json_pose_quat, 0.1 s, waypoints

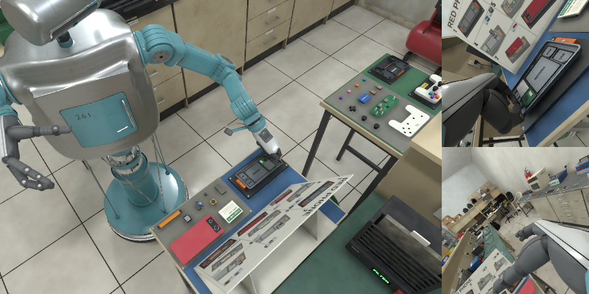R 449 -67 428, 47 85 -23, 84 -51 -19, 96, tips 15 -12 123, 21 106 124, 4 106 125. L 406 499 25, -4 26 -96, -96 -29 -3, 0, tips 18 -37 107, 19 -52 108, 7 -44 74. Base. Camera 907 107 930, -54 22 -81, 40 91 -2
{"right": {"position": [0.449, -0.067, 0.428], "rotation": [0.368, -0.711, -0.329, -0.501], "gripper": 0.096, "thumb": [0.015, -0.012, 0.123], "index": [0.021, 0.106, 0.124], "middle": [0.004, 0.106, 0.125]}, "left": {"position": [0.406, 0.499, 0.025], "rotation": [0.093, -0.796, 0.590, 0.096], "gripper": 0.000, "thumb": [0.018, -0.037, 0.107], "index": [0.019, -0.052, 0.108], "middle": [0.007, -0.044, 0.074]}, "base": [0.000, 0.000, 0.000]}

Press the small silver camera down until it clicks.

{"left": {"position": [0.405, 0.500, 0.012], "rotation": [0.092, -0.796, 0.590, 0.097], "thumb": [0.018, -0.043, 0.107], "index": [0.019, -0.050, 0.108]}}
